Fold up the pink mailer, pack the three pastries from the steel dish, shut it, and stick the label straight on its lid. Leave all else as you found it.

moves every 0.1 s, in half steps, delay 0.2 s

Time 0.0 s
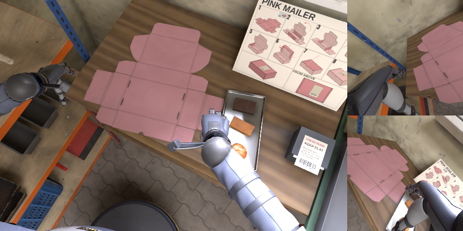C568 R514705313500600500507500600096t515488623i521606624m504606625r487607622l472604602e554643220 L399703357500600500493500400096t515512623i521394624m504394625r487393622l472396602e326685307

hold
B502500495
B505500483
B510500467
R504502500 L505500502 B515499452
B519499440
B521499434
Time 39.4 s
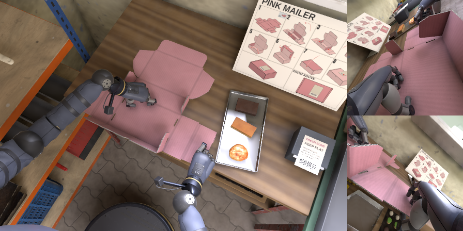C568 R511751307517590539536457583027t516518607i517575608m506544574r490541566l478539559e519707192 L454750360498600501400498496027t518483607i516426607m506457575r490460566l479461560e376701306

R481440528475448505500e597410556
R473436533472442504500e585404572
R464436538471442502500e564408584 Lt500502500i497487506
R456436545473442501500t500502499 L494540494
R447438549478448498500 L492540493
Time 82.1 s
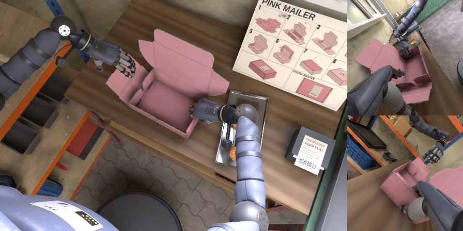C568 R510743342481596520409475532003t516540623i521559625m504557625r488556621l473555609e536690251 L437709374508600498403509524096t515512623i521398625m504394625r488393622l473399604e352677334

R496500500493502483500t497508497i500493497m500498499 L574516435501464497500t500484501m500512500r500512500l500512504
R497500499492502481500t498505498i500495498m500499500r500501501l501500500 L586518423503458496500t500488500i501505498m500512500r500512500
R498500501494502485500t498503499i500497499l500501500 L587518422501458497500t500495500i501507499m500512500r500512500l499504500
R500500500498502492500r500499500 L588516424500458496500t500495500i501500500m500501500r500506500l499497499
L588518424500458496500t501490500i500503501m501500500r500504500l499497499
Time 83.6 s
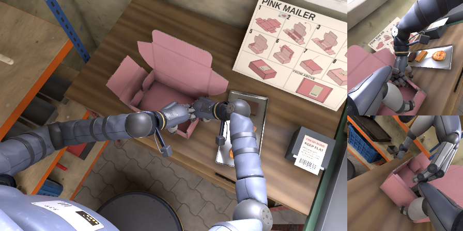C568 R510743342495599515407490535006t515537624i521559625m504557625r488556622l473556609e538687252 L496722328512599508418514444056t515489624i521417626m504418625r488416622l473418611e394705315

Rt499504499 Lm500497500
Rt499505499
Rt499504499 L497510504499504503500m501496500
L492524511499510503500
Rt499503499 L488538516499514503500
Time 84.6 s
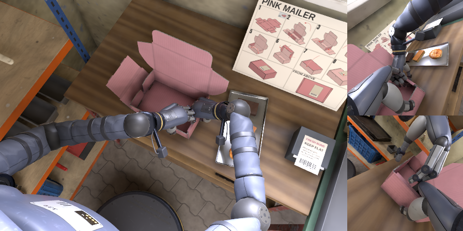C568 R510745342494599513407490536006t514537624i521559625m504557625r488556622l473556609e537688253 L494728328514599509415516450055t515489624i521417626m506422624r488418622l474419611e389706314

Rt501504499 Li500501500m498490502
Rt501503499l500501500 L494534515493498513500m497490501r500498500
Rt501502500i500499500 Li499503500r500498500
Rt501501500 Lm496491500
Ri500499500m500499500 L494534515i499504501m496491500
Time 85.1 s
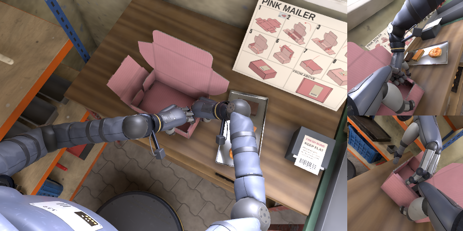C568 R510744342494599513407490537007t514537624i521560625m504557626r488556622l473556609e537687253 L494729329517598510415519451057t515489624i521415625m507419626r487417621l474419611e387707314

R493492499t500501500m500499500r500499500 L493540515m496491500
Rt500499500i500501500m500501500r500501500l500501500 L491546516m495491500r501498500
Rt500498500i500503500m500503500r500503500l500502500 L489552517i500505501
Rt500496500i500504500m500504500r500505500l500504500 L488556520m494491500
R494492501505496497500t500494500i500507500m500508500r500509500l500508500 L488558520i500507500
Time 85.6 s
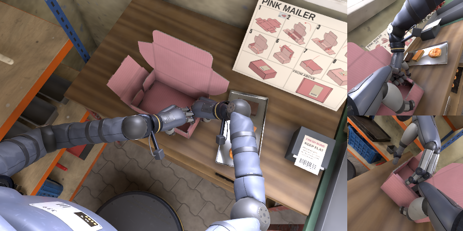C568 R510744342494599513408490537008t514536624i521560626m504558626r488556622l473557609e537687254 L494729328518598510415521452058t515489624i521415625m506418626r487417621l474419611e386707313

Rt500486500i500516499m500513499r500517500l499515501 L489560522m494492500
Rt500486500i499517499m500513500r500514500l501512501 L489562522i500509500m494493500
Ri499515499m500509500r500510500l500511500 L489562522
Ri499509499 Li500511501
R496494500i500504499
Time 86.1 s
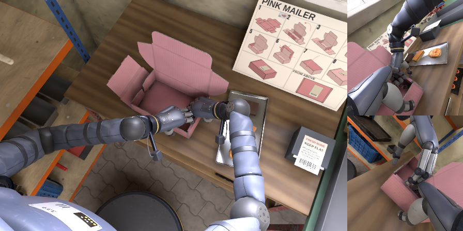C568 R510744342495599512407491537039t514521624i521578625m504573625r487574622l473573610e537687254 L494730328521597511415524453059t515489624i521413625m504416626r487417621l473418611e385707313

Ri500501500 Li500513501m494494500r501497501
Rt501500500i500498500
Ri500497501 L493550520t500498500i500510501m498501500r500501500l499496498
Ri500496501 L501522515i500507501m500503500r500502499l499496498
Ri501497501 L507492512t500498500i500506500l499496498
Ri501497500 L505460513l499496498
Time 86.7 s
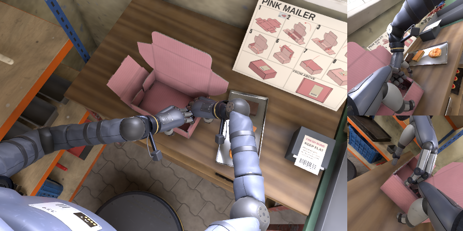C568 R510744342495599512407491537045t515519624i520581625m504575626r487576622l473577609e537687254 L493730328520597511415523452057t515488624i521413625m504419625r488418622l473418611e385708313

R496480497504502498500i501497500 L487442523494504510500i500499500m499498500l499498498
R495448496495516498500i500497500 L453450547495520507500i500501500m499495500l499499498
R491422500490528499500 L425472566496532509500m499495500l500501499
R488420507487534501500 L415478578497536506500m500498500l500500499
R479436512487536501500 L416478580498536505500
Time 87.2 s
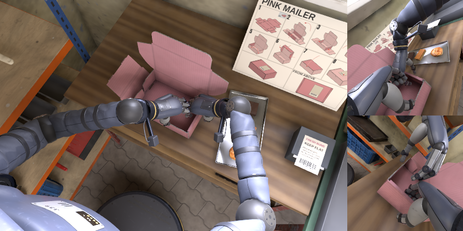C568 R510739342495599511409491541042t515519624i521576625m504575626r487576622l473577609e539686252 L490721333512599507411513456053t515487624i521417625m504421625r487419621l473417610e386702320

R461458521490538499500 L420478578498536505500m500501500
R442480527494540497500 L420478575498538505500
R427492533495540496500e479500532 L420480575497538504500
R430510531496538497500 L420480575497536504500
R450540521497532499500 L422482575497534504500
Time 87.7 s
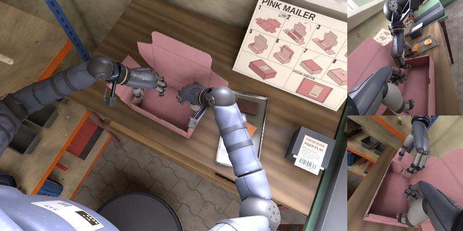C568 R499724347499600501431498573042t515519624i521575625m504575626r487576622l473577609e541682254 L466714356507600502401507492052t515487624i521419625m504420625r487419621l473417609e366688332

R473566508500520500500 L420486571497530499500
R488582500500504500500 L416492564497522495500
R494580497500494500500 L410498561498516492500
R497560499 L405502559499512489500
R498538501 L407508555497510486500
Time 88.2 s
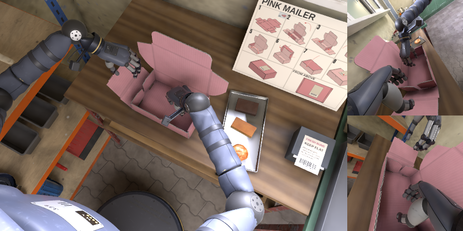C568 R490739351500600499445500584042t515519624i521575625m504575626r487576622l473577609e534687258 L443711375509600498402509518052t515487624i521419625m504420625r487419621l473417609e357679335

R502530499 L416516551495510482500
R501526497 L434532541495510478500
R503526496 L460558527493510470500
Rm501501500 L484570516490508469500
L496548509494504481500
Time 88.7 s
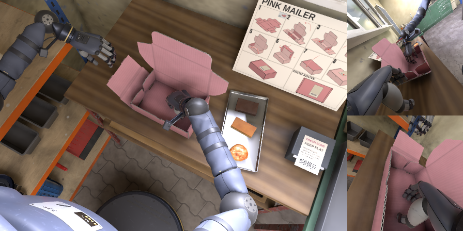C568 R489745351500600501444499583042t515518624i521575625m504575625r487576622l473577609e531690258 L422715388526596492408527527052t515487624i521419625m504420625r487419621l473417609e351678334

L501520506498502492500
hold
hold
Rt500502501i500502501
hold
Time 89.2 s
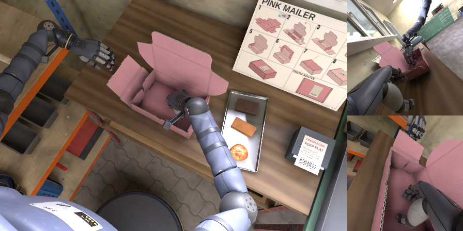C568 R489745351500600500444500583042t515518624i521574625m504575625r487576622l473577609e531690258 L421723389539591487413541529052t515487624i521419625m504420625r487419621l473417609e356682333

hold
Ri499503500
Rt499502500 L503504505
hold
Rt500502500
Rm499500500
Ri500503501
Rm499499500
L518504495
R503526496500500500500 L540506485498502501500
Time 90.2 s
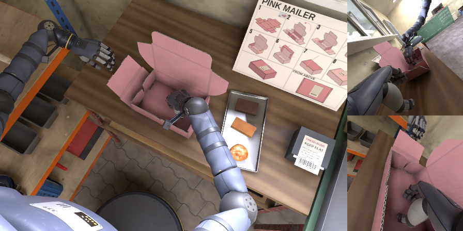C568 R489745351500600500444500583042t515518625i521575625m504575625r487576622l473577609e530690258 L421723389538591488413540529052t515487624i521419625m504420625r487419621l473417609e357682333

L552498478497506499500
Ri501504500 L555486479498510496500e515500506
Rt500503499m501501500 L558490477498514496500
L560504476498516496500
Rt500503500 L561522478496516497500m501500501
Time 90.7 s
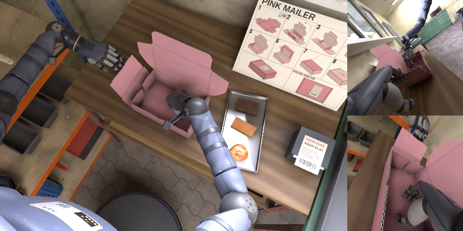C568 R489745351500600501444500583041t515518625i521574626m503575625r487576622l473577609e531690258 L430721384539591485415542532052t515487624i521420625m504421625r487419621l473417609e359683333

L558536482496512497500
Ri500501500 L556526481497508495500
Rt500506500i500498500m500499500 L556514476496504493500
Rt500508499i499497500m500498500 L556516474496502493500
L556522474495500491500
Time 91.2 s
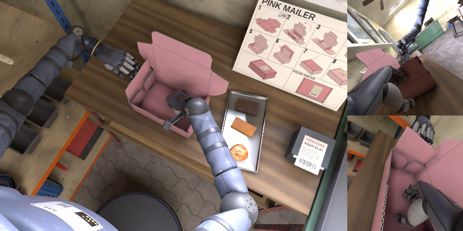C568 R489745351500600500444500583042t515518624i521575625m504575625r487576622l473577609e531690258 L444724378541589479421546540052t515487624i521420625m504420626r487419621l473417609e370686334

Rt500507499i500497500 L551530477503502494500m499499500
Rt501506500i500498500 L543532483517506498500i500495501
L530528488531504506500
Rt500505500i500499500m500501500 L518524490538498516500i500499500m500498501e465504490
Rt500504500 L505524493541494516500i500501500e455504488
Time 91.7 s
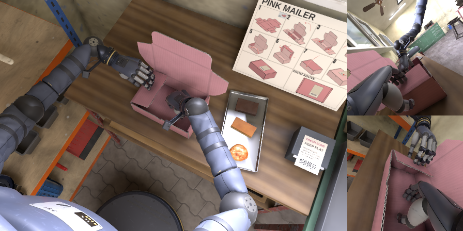C568 R489745351500600501444500583041t515518624i521575625m504573625r487576622l473577609e531690258 L459729370546586480426550545052t515487624i521420625m504421625r487419621l473417609e377691331

Rt500503500 L502522495537494509500e457508485
L501518497524496503500i500502500
L501510502512500500500
Lm500501500
hold
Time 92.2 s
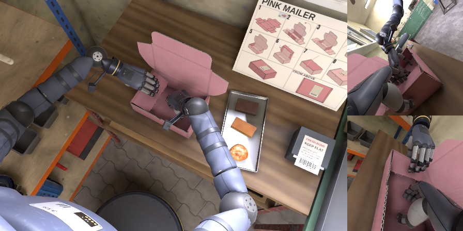C568 R489745351500600500444500583042t515518624i521575625m504574625r487576622l473577609e530690258 L461735369538592511420527554053t515487624i521419626m504419626r487419621l473417609e367693328

Rt500504500
Li500502500
L503506505t500497500i500501500m500504499r500502500l500503500
L503518510499500510500t500495500i500501500m500506499r500505500l500506500
L503530514500502521500t500495500i501500500
L504538516501504527500t500496500i501500500m500500501r500505500l500506500
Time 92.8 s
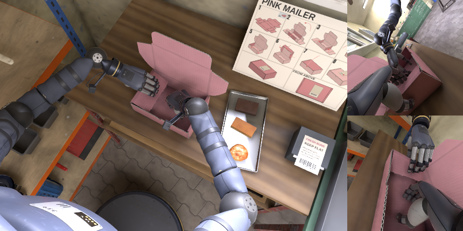C568 R489745351500600500444500583042t515518624i521575625m504574625r487576622l473577609e530690258 L461735369538592512421525555050t515486625i521419625m504422625r487420621l473419609e367693328

L505538518500504530500t500496500i500499500m500499500r500505500
L503528514500500525500t500496500i499500500
L500514509501498518500t500498500i499502500m500502500r500501500l500499500
L497508506501498513500t500495499i500505500m500504500
L498506505501498513500
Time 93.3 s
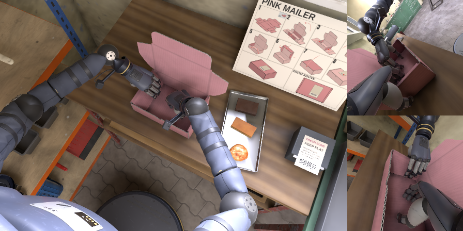C568 R489745351500600500444500583042t515518624i521575625m504574625r487576622l473577609e530690258 L461743372516598512418507557044t515479625i521418625m504422625r487427621l473426609e376690332

L501504506500498509500t500495499i500505500m500504500l500501500
Lt500496499i500504499m500504499l500503500
Li500504499
Lt500497500i500504500m500504500l500502500
Lt500497500
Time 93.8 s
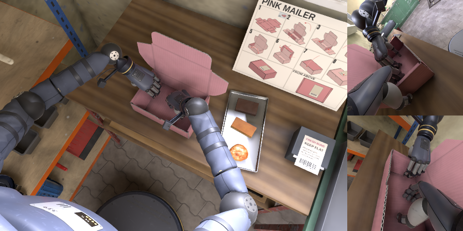C568 R489745351500600500444500583042t515518624i521575625m504574625r487576622l473577609e530690258 L460743372509599513417500556034t516473623i521423625m504426625r487427621l473427609e378688334

L500504504498500501500t500496500i500504500m500504500l500501500
L498504505493500499500t500494499i500505499m500505499r500501500l500502500
L497504506488502495500t500492498i500506499m500505499l500503500
L495504507486502492500t501491498i500506499m500506499
L495504507489502488500t501491498i500506500r500501500l500502500
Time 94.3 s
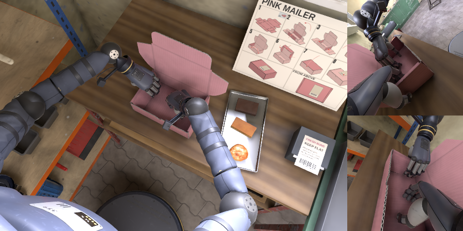C568 R489745351500600500444500583042t515518624i521575625m504574625r487576622l473577609e530690258 L460743372510599510417502556027t515470623i521427625m504429626r487427621l473429609e378688334

L495504507490502485500t501491498i500507499m500506498
L493504508490502485500t501490498i500508499m501508498r500501500l500502500
L493504508490502485500t501490497i499509498m501509497r500501500l500502500
L495504507490502485500t502489497i499510498r500501500l500502500
L495504507491502487500i499512498m500510497r500502500
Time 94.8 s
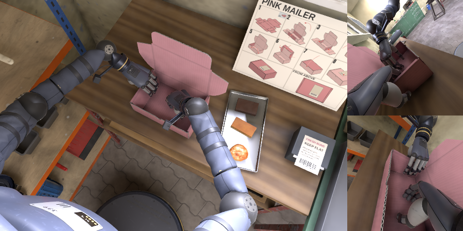C568 R489745351500600500444500583042t515518624i521575625m504574625r487576622l473577609e530690258 L459743373522598499420518557022t515466623i521428626m504430626r488429621l472432609e380689333

L497502506492502490500t502488496i500512497m500511496
L498502505500500500500t502487496i500513497r500502500l500501500
L500502504504498507500t502486495i500513496m500511496r500502500
hold
Lt502484494i499514496m501511496r500502500l500501500
